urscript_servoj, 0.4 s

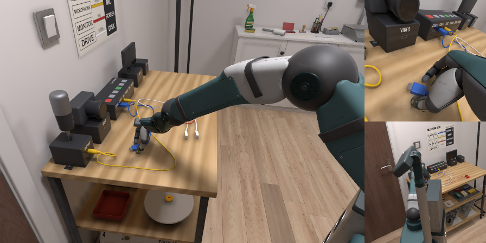R joints 90 45 84 8 36, 91 -708 15, 35 -18 -92, -47 -88 -1, 22, tips 15 21 124, 15 73 125, 6 43 74. Torso joints 480. Base. Camera 438 -185 525, -61 -57 -55, -70 71 5
servoj([1.5722, 0.7879, 1.4700, 0.1431, 0.6249])
rq_move(196)
set_thumb([0.015, 0.021, 0.124])
set_index([0.015, 0.073, 0.125])
set_middle([0.006, 0.043, 0.074])
set_torso([0.480])
set_base([0.000, 0.000, 0.0000])

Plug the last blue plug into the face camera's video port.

servoj([1.5726, 0.7941, 1.4711, 0.1367, 0.6253])
rq_move(237)
set_thumb([0.016, 0.032, 0.122])
set_index([0.017, 0.062, 0.123])
set_middle([0.006, 0.043, 0.071])
set_base([0.000, 0.000, 0.0002])
